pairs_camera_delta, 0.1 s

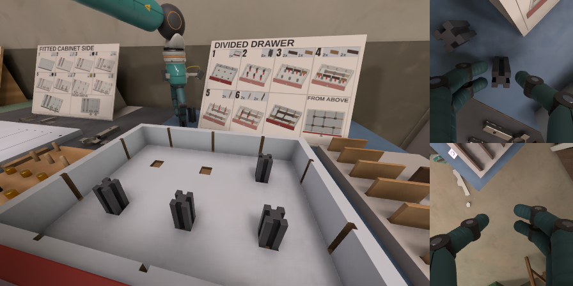R 463 -9 -74, 0 87 50, 79 -31 53, 30, tips 0 -24 146, 12 23 146, -12 23 147. L -111 -98 477, 0 87 50, 35 47 -81, 34, tips 0 26 146, 12 -25 147, -12 -25 147. Base. Head 34 30. Camera 188, 0 -87 -50

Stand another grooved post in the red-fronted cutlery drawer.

R: grip=-1 thumb thumb_x=+0 thumb_y=+0 thumb_z=+0 index index_x=+0 index_y=+0 index_z=+0 middle middle_x=+0 middle_y=-1 middle_z=+0 | L: position x=+0 y=+10 z=+6 grip=-10 thumb thumb_x=+0 thumb_y=-5 thumb_z=+0 index index_x=+0 index_y=+6 index_z=+0 middle middle_x=+0 middle_y=+5 middle_z=+0 | base forward=+0 left=+0 turn_left=+0.0
